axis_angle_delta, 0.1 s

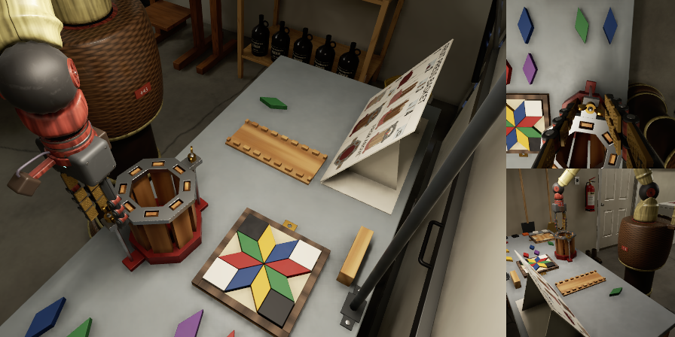R 518 -386 197, 0 0 -100, -100 -7 0, 48. Base. Camera 908 -548 719, -33 57 -75, 84 53 3

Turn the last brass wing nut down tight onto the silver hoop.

position: 0.1 0.0 0.0; rotation: 0.00 0.00 1.00 24.5; gripper: 1.3
base: 0.0 0.0 0.0
